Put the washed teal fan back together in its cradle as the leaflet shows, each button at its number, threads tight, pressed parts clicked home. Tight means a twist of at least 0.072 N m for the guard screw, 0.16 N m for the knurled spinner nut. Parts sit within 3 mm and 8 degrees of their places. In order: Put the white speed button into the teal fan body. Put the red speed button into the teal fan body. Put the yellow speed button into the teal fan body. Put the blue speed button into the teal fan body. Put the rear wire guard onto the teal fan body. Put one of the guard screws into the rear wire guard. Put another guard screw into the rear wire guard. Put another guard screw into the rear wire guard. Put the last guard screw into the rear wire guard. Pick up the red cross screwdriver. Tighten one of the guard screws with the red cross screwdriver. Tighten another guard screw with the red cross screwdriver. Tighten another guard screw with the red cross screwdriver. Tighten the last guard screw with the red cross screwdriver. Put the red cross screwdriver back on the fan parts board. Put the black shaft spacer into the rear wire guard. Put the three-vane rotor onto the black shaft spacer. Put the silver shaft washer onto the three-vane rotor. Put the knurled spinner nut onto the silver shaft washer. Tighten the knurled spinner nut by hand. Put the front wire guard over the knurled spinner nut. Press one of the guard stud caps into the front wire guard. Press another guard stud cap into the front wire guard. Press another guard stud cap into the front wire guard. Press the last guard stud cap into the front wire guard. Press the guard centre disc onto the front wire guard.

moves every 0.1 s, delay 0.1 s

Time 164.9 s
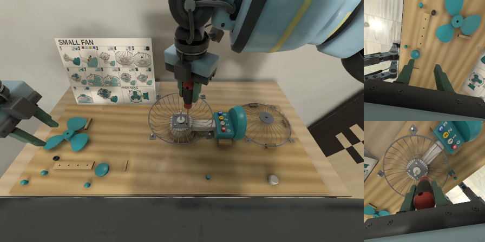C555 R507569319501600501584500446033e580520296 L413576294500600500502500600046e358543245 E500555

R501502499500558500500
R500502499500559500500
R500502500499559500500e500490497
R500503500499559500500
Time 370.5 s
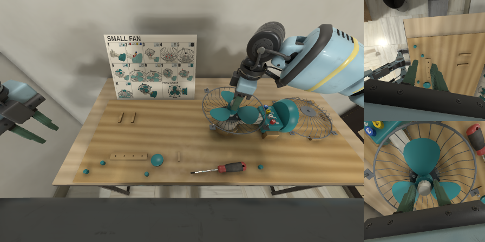C555 R552592333500600500474500404041e611545285 L413576294501600500530500595029e357539243 E500555

R500500500501440500500
R500500500501440500500
R500500500500440500500e499496501
R500500500500439499500
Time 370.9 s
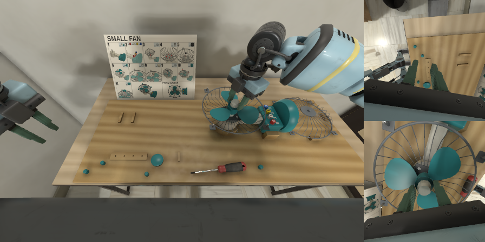C555 R552592333500600500559500419041e611545285 L413576294501600500530500595029e357539243 E500555

R500500500501440500500
R500501500500440500500
R500500500500440499500
R500500500501440499500
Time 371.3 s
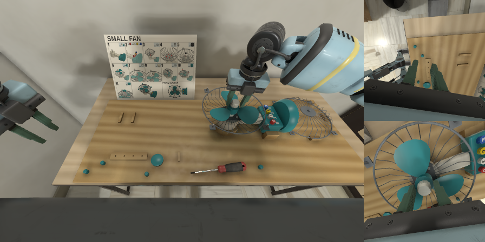C555 R552592333500600499600500495041e611544285 L413576294501600500530500595029e357539243 E500555

R500500500501453500460e502496499
R500500500500477500500
hold
hold
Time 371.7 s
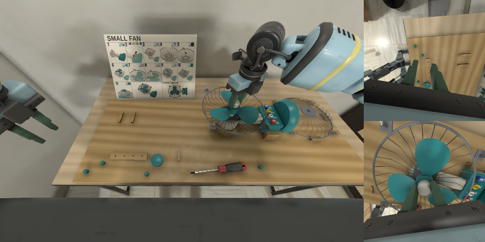C555 R552592333500600500588500547029e611543285 L413575294501600500530500595029e357539243 E500555

R500499500500500500500
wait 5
R500498500
hold
hold
R500498500500525500500
R500498500500549500500
R500498500499559500500
